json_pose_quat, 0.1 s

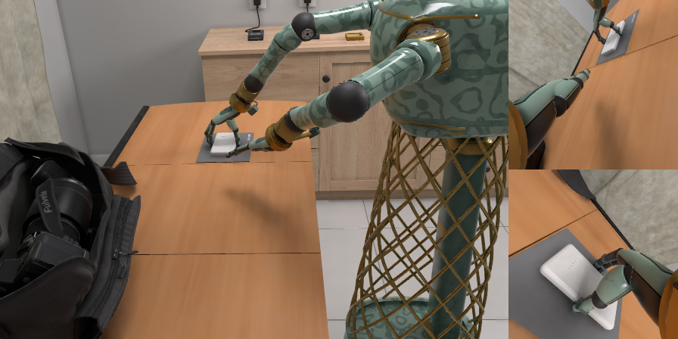R 541 -182 15, 0 0 -100, 100 -2 0, 62, tips 13 0 105, 17 75 106, 3 75 105. L 426 102 61, 15 0 -99, -80 58 -13, 25, tips 47 -87 63, 22 -121 81, 4 -129 86. Camera 346 1244 656, 7 -89 -45, -100 -5 -5
{"right": {"position": [0.541, -0.182, 0.015], "rotation": [0.000, 0.713, 0.701, -0.001], "gripper": 0.062, "thumb": [0.013, 0.000, 0.105], "index": [0.017, 0.075, 0.106], "middle": [0.003, 0.075, 0.105]}, "left": {"position": [0.426, 0.102, 0.061], "rotation": [0.067, -0.455, 0.887, -0.037], "gripper": 0.025, "thumb": [0.047, -0.087, 0.063], "index": [0.022, -0.121, 0.081], "middle": [0.004, -0.129, 0.086]}}

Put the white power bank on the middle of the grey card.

{"right": {"position": [0.540, -0.181, 0.014], "rotation": [0.000, 0.710, 0.704, -0.002], "gripper": 0.047, "thumb": [0.013, 0.023, 0.104], "index": [0.017, 0.060, 0.105], "middle": [0.003, 0.067, 0.104]}, "left": {"position": [0.426, 0.101, 0.060], "rotation": [0.067, -0.455, 0.887, -0.036]}}
